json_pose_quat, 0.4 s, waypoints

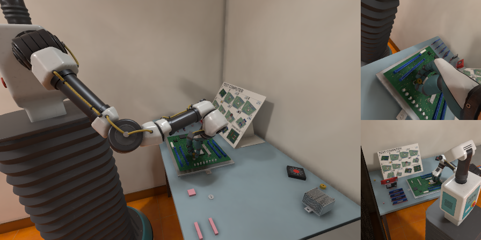R 421 -370 57, 0 4 -100, 11 99 4, 12, tips 15 32 125, 24 59 126, 6 60 126, -10 40 66, -21 39 60. Base. Camera -21 -825 510, 58 71 -41, 76 -65 -6
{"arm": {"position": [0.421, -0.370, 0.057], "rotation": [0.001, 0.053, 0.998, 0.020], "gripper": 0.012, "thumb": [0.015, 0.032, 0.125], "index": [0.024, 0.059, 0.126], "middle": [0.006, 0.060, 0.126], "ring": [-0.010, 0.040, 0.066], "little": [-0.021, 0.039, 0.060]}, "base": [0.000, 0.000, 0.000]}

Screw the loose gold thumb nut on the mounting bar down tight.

{"arm": {"position": [0.420, -0.371, 0.057], "rotation": [0.009, 0.394, 0.919, 0.015], "gripper": 0.000, "thumb": [0.016, 0.051, 0.118], "index": [0.022, 0.051, 0.122], "middle": [0.006, 0.052, 0.122], "ring": [-0.010, 0.040, 0.063], "little": [-0.020, 0.039, 0.057]}}
